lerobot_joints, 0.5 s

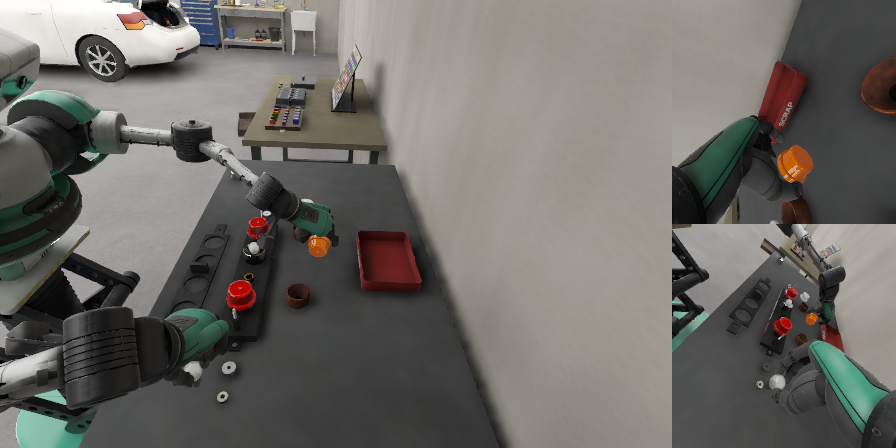R joints 102 69 -80 82 123 -86 -66, 517 -332 141, 1 0 -100, 15 99 0, 15, tips 16 31 124, 24 64 125, 6 59 125, -10 43 55, -22 42 50. L joints 95 12 -86 65 40 -81 39, 688 70 55, 7 47 -88, -99 15 0, 44, tips 15 -6 124, 16 -88 126, 6 -44 74, -10 -40 66, -21 -39 60. Torso joints 200. Base. Camera 690 -605 596, 5 81 -58, 100 -2 5
{"right_j1.pos": 101.7, "right_j2.pos": 68.9, "right_j3.pos": -79.8, "right_j4.pos": 82.3, "right_j5.pos": 122.9, "right_j6.pos": -85.8, "right_j7.pos": -65.7, "right_grip.pos": 16, "right_thumb_x.pos": 15.8, "right_thumb_y.pos": 31.3, "right_thumb_z.pos": 124.4, "right_index_x.pos": 24.0, "right_index_y.pos": 63.5, "right_index_z.pos": 125.2, "right_middle_x.pos": 5.7, "right_middle_y.pos": 59.4, "right_middle_z.pos": 124.7, "right_ring_x.pos": -10.3, "right_ring_y.pos": 42.9, "right_ring_z.pos": 55.3, "right_little_x.pos": -22.3, "right_little_y.pos": 41.7, "right_little_z.pos": 50.4, "left_j1.pos": 94.8, "left_j2.pos": 11.7, "left_j3.pos": -86.3, "left_j4.pos": 64.9, "left_j5.pos": 39.6, "left_j6.pos": -80.7, "left_j7.pos": 38.8, "left_grip.pos": 46, "left_thumb_x.pos": 15.2, "left_thumb_y.pos": -6.4, "left_thumb_z.pos": 124.4, "left_index_x.pos": 15.5, "left_index_y.pos": -87.6, "left_index_z.pos": 125.5, "left_middle_x.pos": 6.5, "left_middle_y.pos": -43.8, "left_middle_z.pos": 73.8, "left_ring_x.pos": -9.5, "left_ring_y.pos": -40.0, "left_ring_z.pos": 66.0, "left_little_x.pos": -21.0, "left_little_y.pos": -38.9, "left_little_z.pos": 59.6, "t1.pos": 199.5, "forward.pos": 0.0, "left.pos": 0.0, "turn_left.pos": 0.0}

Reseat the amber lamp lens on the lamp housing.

{"right_j1.pos": 101.7, "right_j2.pos": 68.9, "right_j3.pos": -79.8, "right_j4.pos": 82.3, "right_j5.pos": 123.0, "right_j6.pos": -85.8, "right_j7.pos": -65.7, "right_grip.pos": 0, "right_thumb_x.pos": 19.5, "right_thumb_y.pos": 51.2, "right_thumb_z.pos": 118.1, "right_index_x.pos": 20.9, "right_index_y.pos": 47.6, "right_index_z.pos": 119.6, "right_middle_x.pos": 6.1, "right_middle_y.pos": 55.7, "right_middle_z.pos": 123.5, "right_ring_x.pos": -10.5, "right_ring_y.pos": 43.5, "right_ring_z.pos": 55.9, "right_little_x.pos": -21.9, "right_little_y.pos": 41.7, "right_little_z.pos": 50.3, "left_j1.pos": 94.9, "left_j2.pos": 0.0, "left_j3.pos": -96.1, "left_j4.pos": 54.2, "left_j5.pos": 30.6, "left_j6.pos": -87.0, "left_j7.pos": 34.9, "left_grip.pos": 45, "left_thumb_x.pos": 15.2, "left_thumb_y.pos": -7.4, "left_thumb_z.pos": 124.4, "left_index_x.pos": 15.5, "left_index_y.pos": -85.8, "left_index_z.pos": 125.5, "left_middle_x.pos": 6.5, "left_middle_y.pos": -43.5, "left_middle_z.pos": 73.0, "left_ring_x.pos": -9.6, "left_ring_y.pos": -39.9, "left_ring_z.pos": 65.9, "left_little_x.pos": -21.2, "left_little_y.pos": -39.4, "left_little_z.pos": 59.2, "t1.pos": 199.5, "forward.pos": 0.1, "left.pos": 0.1, "turn_left.pos": 0.0}
